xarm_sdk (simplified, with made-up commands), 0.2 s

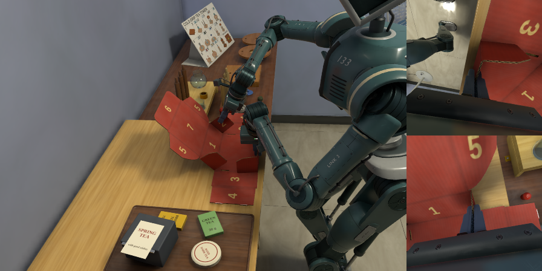R 488 -221 76, 49 -4 -87, -10 -100 0, 3. L 354 -29 54, -3 -27 -96, 99 -12 0, 3. Base. Camera 404 1023 878, 11 -81 -57, -99 -6 -10
right.set_servo_cartesian([488.2, -221.2, 76.2, -179.7, -29.3, -5.6])
right.set_gripper_position(21)
left.set_servo_cartesian([354.0, -29.2, 54.3, 179.9, 15.9, 83.3])
left.set_gripper_position(21)
base.move(0.0, 0.0, 0.0)

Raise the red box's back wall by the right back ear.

right.set_servo_cartesian([474.8, -218.9, 73.1, -180.0, -38.2, -5.0])
right.set_gripper_position(39)
left.set_servo_cartesian([355.2, -28.3, 43.5, 179.8, 15.2, 83.3])
left.set_gripper_position(26)
base.move(-0.1, -0.1, 0.0)
